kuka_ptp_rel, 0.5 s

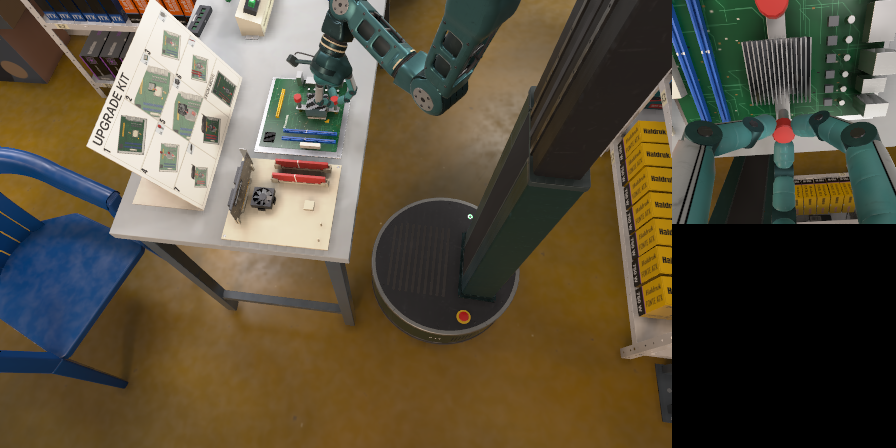R joints 38 4 102 41 -106 96, 371 -140 63, 0 -1 -100, -53 -85 1, 14, tips 0 -17 150, 14 8 150, -12 7 149. Torso joints 823. Base. Camera 158 593 968, 15 -39 -91, -98 -18 -9

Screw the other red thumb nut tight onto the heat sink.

PTP_REL {A1 -1.53, A2 -7.28, A3 8.21, A4 -7.66, A5 22.52, A6 29.77}
GRIP(0.6)
SET_thumb({thumb_x 0.0, thumb_y -1.9, thumb_z 0.7})
SET_index({index_x 2.6, index_y 0.8, index_z 1.8})
SET_middle({middle_x -2.1, middle_y 1.5, middle_z 1.7})
